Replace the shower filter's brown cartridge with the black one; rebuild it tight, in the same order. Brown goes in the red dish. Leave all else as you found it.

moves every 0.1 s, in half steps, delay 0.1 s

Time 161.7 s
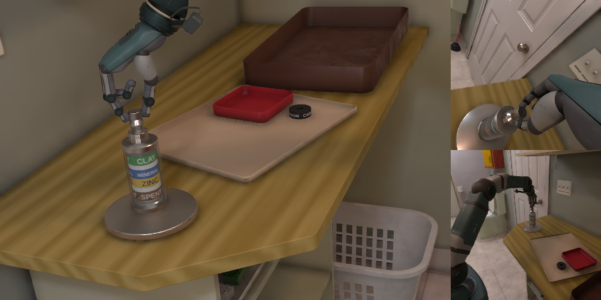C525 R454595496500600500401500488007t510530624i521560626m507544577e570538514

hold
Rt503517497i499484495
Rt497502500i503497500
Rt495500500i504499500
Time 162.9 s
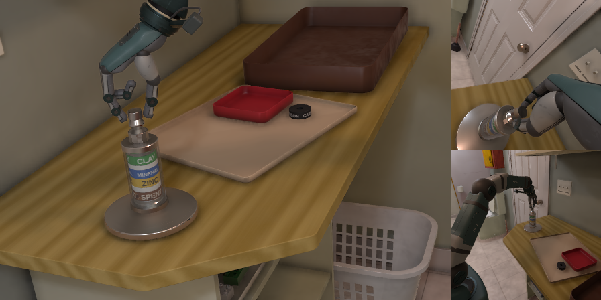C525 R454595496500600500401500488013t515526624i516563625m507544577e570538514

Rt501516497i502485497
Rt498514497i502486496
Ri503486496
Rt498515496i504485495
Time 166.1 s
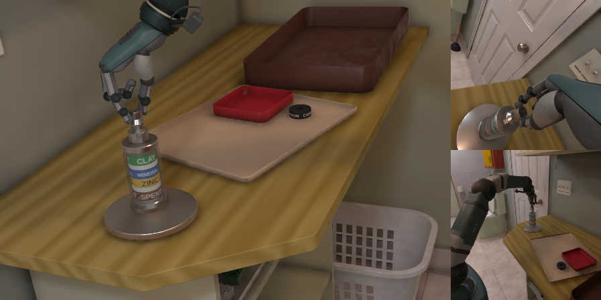C525 R454594496500600500401500488001t503534625i528556626m507544577e570538514

Rt500495500i499504499
Rt507492500i493507500
Rt513492500i487507500
Rt514494500i487505500
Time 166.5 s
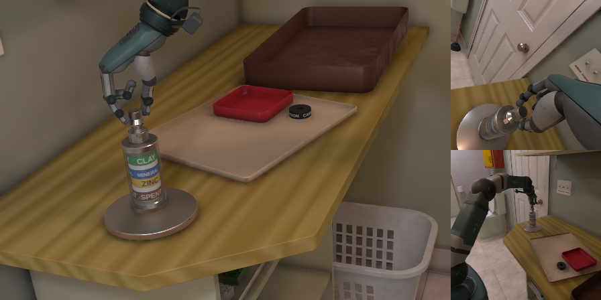C525 R454595496500600500401500488009t505529625i526562625m507544577e570538514

Rt509501499i492498499
Rt504509498i498490498
Rt502516497i502484497
Rt498515497i503485497
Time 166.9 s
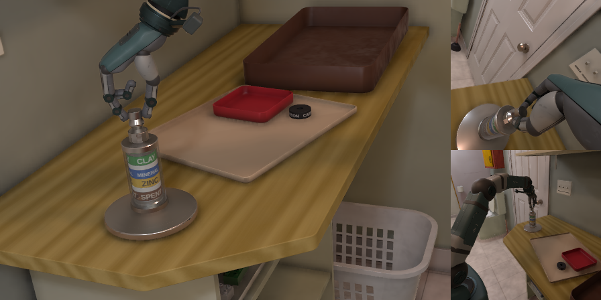C525 R454595496500600500401500488009t516528624i516561625m507544577e570538514

hold
Rt497514496
Rt498515496i503485495
Rt498516496
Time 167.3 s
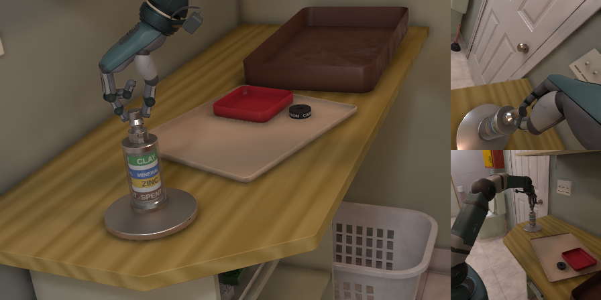C525 R454595496500600500401500488008t513529624i517560626m507544577e570538514

Rt498517497i503485495
Ri502484495
Rt501517497
Rt503517497i500484495
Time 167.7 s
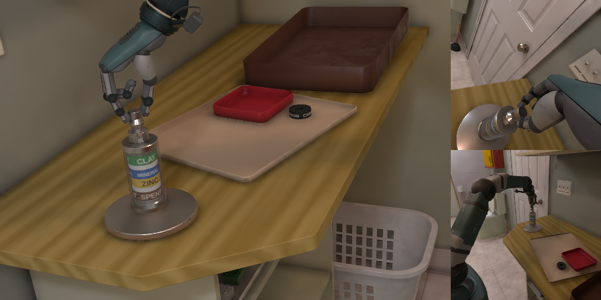C525 R454594496500600500401500488005t507532625i523559626m507544577e570538514

Rt496503500i503496499
Rt495501499i504499499
Rt495499499i504501499
Rt498497500i501502500
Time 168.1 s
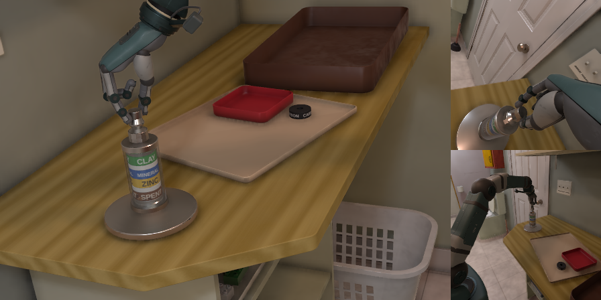C525 R454595496500600500401500488002t502534624i529557626m507544577e570538514

Rt505493500i496506500
Rt511492500i489507500
Rt515493500i487506500
Rt511498500i490501500
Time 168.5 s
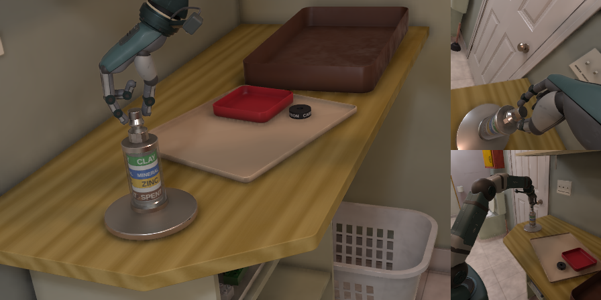C525 R454595496500600500401500488010t506528624i525562626m507544577e570538514

Rt506506499i496494499
Rt502514497i500486497
Rt501516497i502484496
Rt498514497
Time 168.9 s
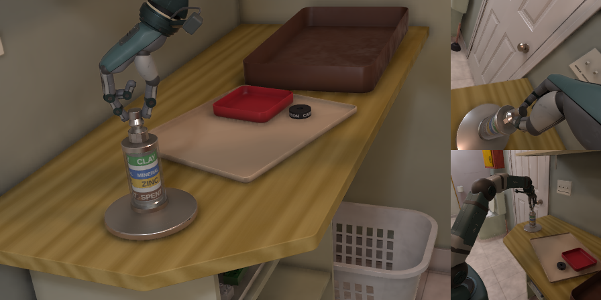C525 R454595496500600500401500488008t516529624i515560626m507544577e570538514

hold
Rt497515496i503486495
Ri504485495
Rt497516496i505485495
Rt498517497i504484495
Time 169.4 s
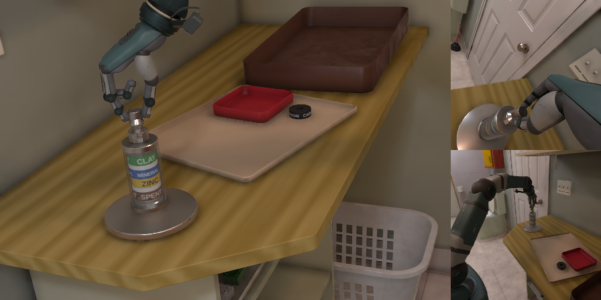C525 R454595496500600500401500488008t513529624i517560626m507544577e570538514

Rt499518497i502484495
Ri500484495
Rt503517497i499484495
Rt496502499i503497499
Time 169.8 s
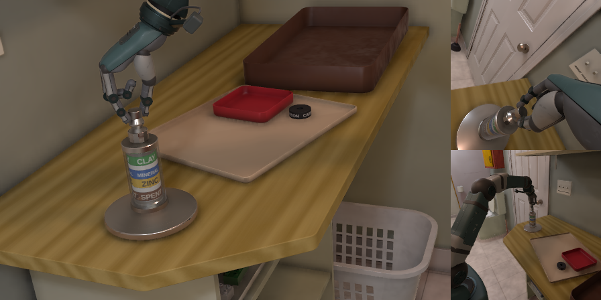C525 R454595496500600500401500488003t506533625i525558626m507544577e570538514

Rt494499500i504501500
Rt496497500
Rt501495500i498505500
Rt509493500i492507500
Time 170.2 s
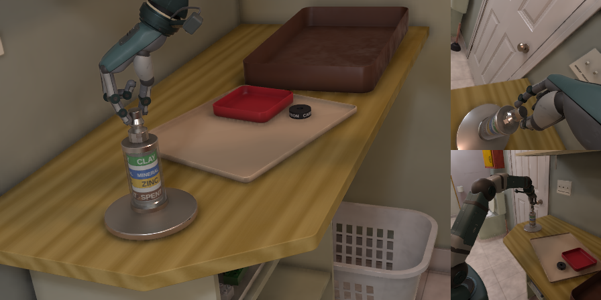C525 R454595496500600500401500488003t500533624i530557626m507544577e570538514

Rt514493500i487507500
Rt513496500i488503500
Rt508502499i493497499
Rt504510498i499489497
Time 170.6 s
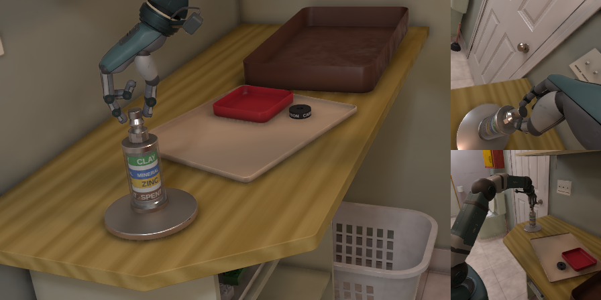C525 R454595496500600500401500488013t513526625i518564626m507544577e570538514

Rt502515497i502484496
Rt498515497i502485496
hold
Rt497514496i503486495
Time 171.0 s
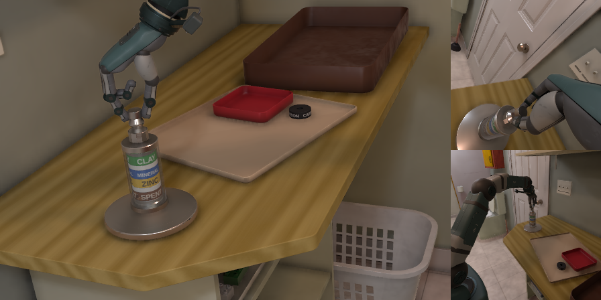C525 R454595496500600500401500488008t515529625i516560626m507544577e570538514

Rt497515496i504485495
Rt497516496i504485495
Rt498517497i503484495
Rt499517497i502484495
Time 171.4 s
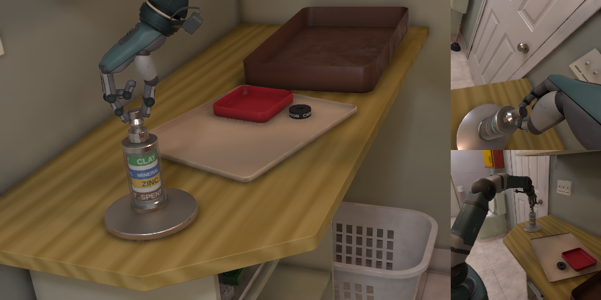C525 R454595496500600500401500488007t511530624i520560626m507544577e570538514

Rt500518497i501484495
Rt502517497i499484495
Rt497503499i504496499
Rt496500499i505499499
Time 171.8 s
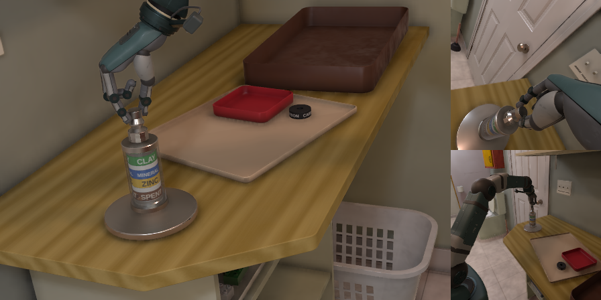C525 R454595496500600500401500488002t505534625i526557626m507544577e570538514

Rt495498500i504500499
Rt499496500i500503499
Rt506493500i494506500
Rt512493500i488507500
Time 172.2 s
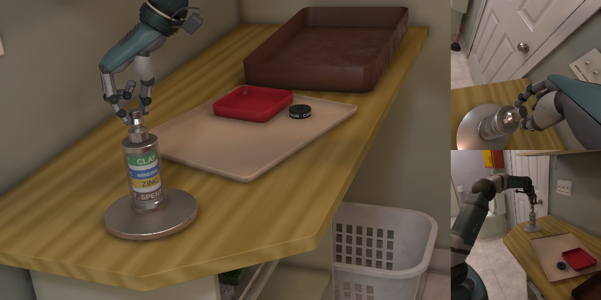C525 R454595496500600500401500488005t501531624i529558625m507544577e570538514

Rt514494500i487505500
Rt510499500i491500500
Rt505507499i497492499
Rt502514497i501486497
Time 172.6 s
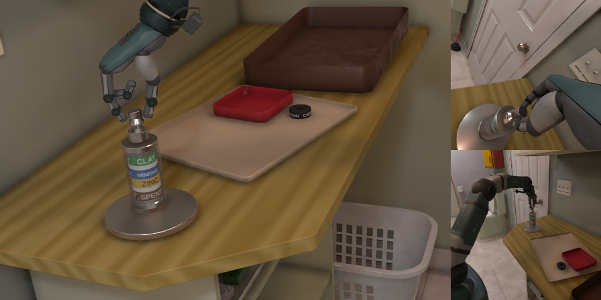C525 R454595496500600500401500488013t516526624i516563625m507544577e570538514

Rt501516496i502485496
Rt498514497
Ri503486495
Rt497515496i504485495
Rt497516496i504485495
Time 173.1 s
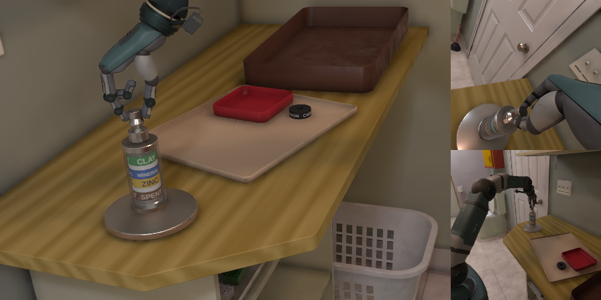C525 R454595496500600500401500488008t515529625i516560626m507544577e570538514

Rt498517496i504485495
Rt499517497i503484495
Rt500517497i501484495
Rt502517497i499484495
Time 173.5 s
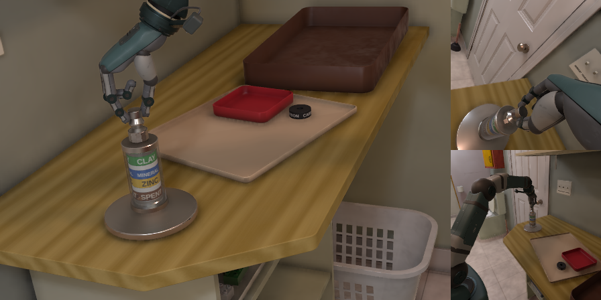C525 R454595496500600500401500488005t508531624i523559626m507544577e570538514

Ri497484495
Rt496501500i503499500
Rt495498500i504501499
Rt497496500i502503499
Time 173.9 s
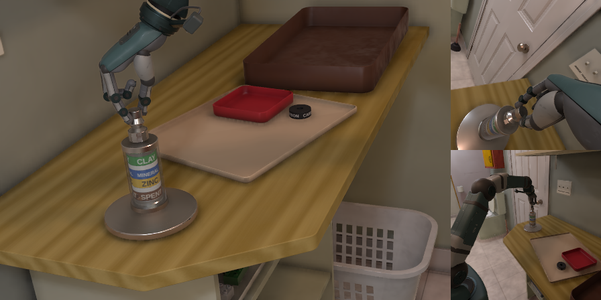C525 R454595496500600500401500488000t504535624i528556626m507544577e570538514

Rt503494500i497506500
Rt510492500i490507500
Rt514493500i486506500
Rt512497500i489502500
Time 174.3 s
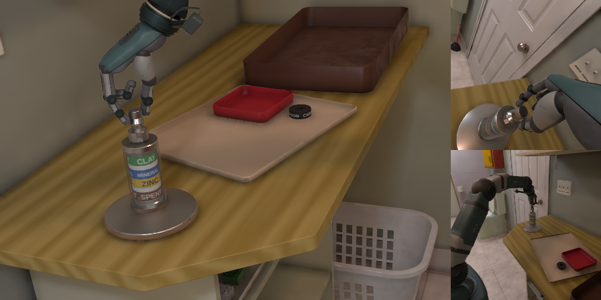C525 R454595496500600500401500488009t505529625i526562626m507544577e570538514

Rt507504499i495495499
Rt503512498i500488498
Rt501516496i502484496
Rt498514497
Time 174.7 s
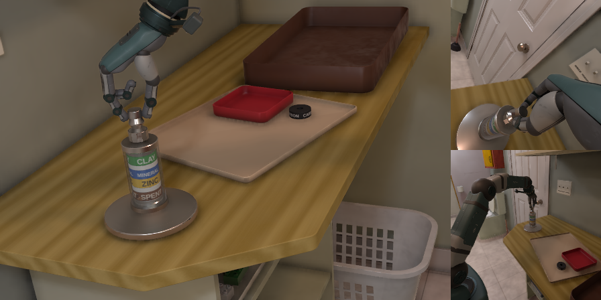C525 R454595496500600500401500488010t516528624i516561625m507544577e570538514

Rt498514497i503486496
Rt498515496
Rt498515496i504485495
Rt498516496
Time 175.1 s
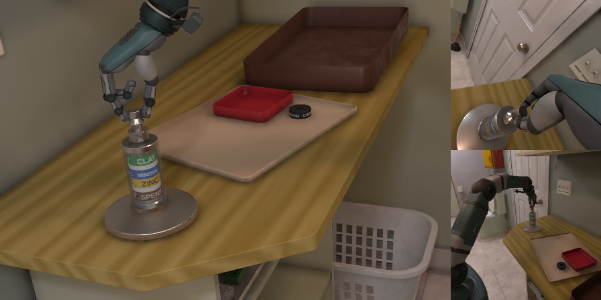C525 R454595496500600500401500488008t514529625i516560626m507544577e570538514

Rt498517497i503484495
Rt499518497i502484495
Ri501484495
Rt502517497i499484495
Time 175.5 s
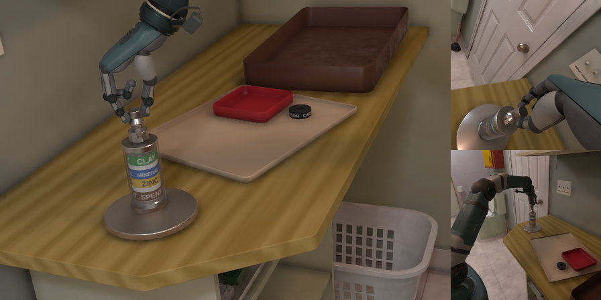C525 R454595496500600500401500488005t508531625i523559626m507544577e570538514

Rt496502499i503497499
Rt495499500i505500499
Ri504501499
Rt500495500i499504500
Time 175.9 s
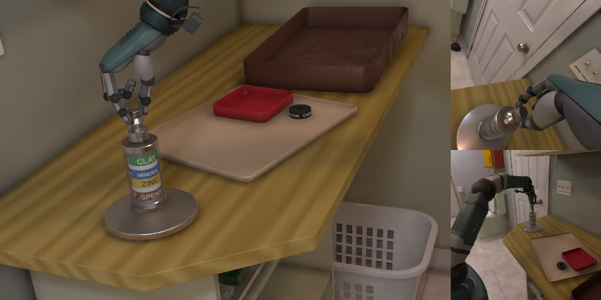C525 R454595496500600500401500488002t502534624i529557626m507544577e570538514

Rt507493500i493507500
Rt513493500i487507500
Rt514495500i487505500
Rt509501499i492498499
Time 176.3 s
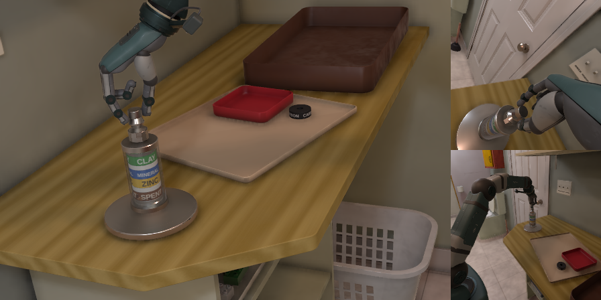C525 R454595496500600500401500488011t508527625i523563626m507544577e570538514

Rt504509498i498490498
Rt502515497i502484497
Rt498515497i502485497
Ri502486496
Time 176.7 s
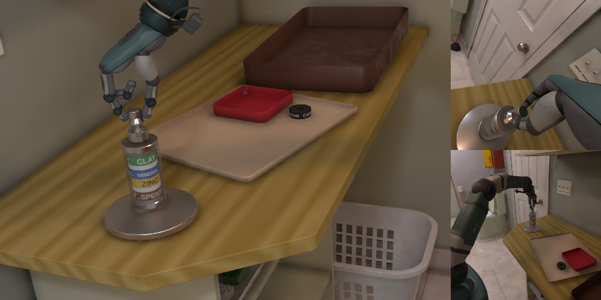C525 R454595496500600500401500488009t516529624i516561625m507544577e570538514

Rt497514496i503486495
Rt498515496i504485495
Rt497516496i504485495
Rt498517497i503485495
